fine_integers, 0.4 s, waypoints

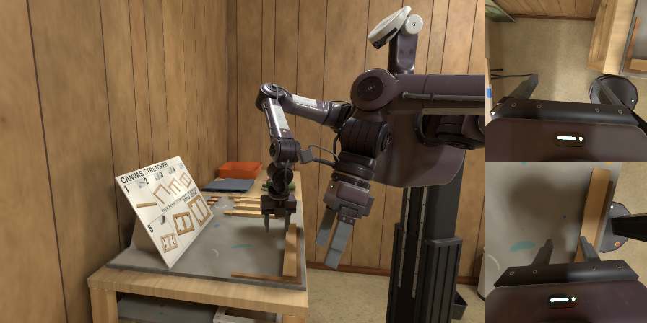R 385 -120 70, -7 -26 -96, -98 19 2, 54. L 452 291 213, 34 5 -94, -39 -90 -19, 110. Base. Camera 703 688 444, -24 -96 -17, -97 24 0
38460,-11995,7021,18531,-22509,2296,5432,45185,29092,21278,-29037,6379,-4935,11000,0,0,0

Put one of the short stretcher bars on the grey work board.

44909,-20989,7062,23436,-18530,2608,5431,45197,29115,21257,-29030,6375,-4927,11000,13,10,2
